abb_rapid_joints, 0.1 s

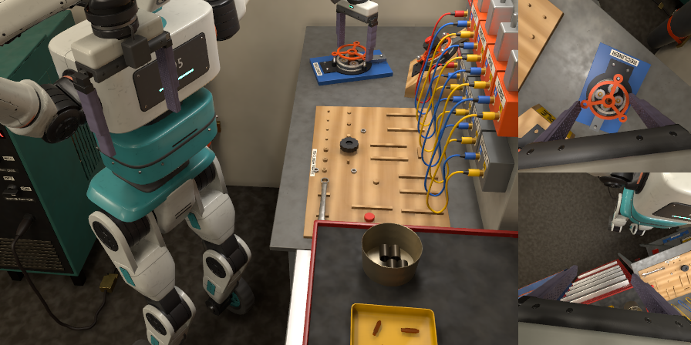R joints 159 42 -116 95 -39 110 -130, 330 -230 450, 0 0 -100, 0 100 0, 128. L joints 99 118 -98 78 86 -89 38, 147 728 77, 0 -1 -100, -98 22 0, 114. Torso joints 391. Base. Camera 944 -629 954, -51 55 -66, 77 63 -7
T_ROB_R: MoveAbsJ [159.3,41.9,-116.1,94.7,-39.1,110.3,-129.7], vmax, fine, tool0;
T_ROB_R: g_MoveTo 128.0;
T_ROB_L: MoveAbsJ [99.2,117.7,-98.3,78.3,86.3,-89.1,38.3], vmax, fine, tool0;
T_ROB_L: g_MoveTo 114.1;
Set_torso [391.5];
Set_base [0.0,0.0,0.0];

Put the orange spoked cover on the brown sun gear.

T_ROB_L: MoveAbsJ [99.1,117.9,-98.4,78.5,85.9,-88.7,39.0], vmax, fine, tool0;
T_ROB_L: g_MoveTo 102.7;
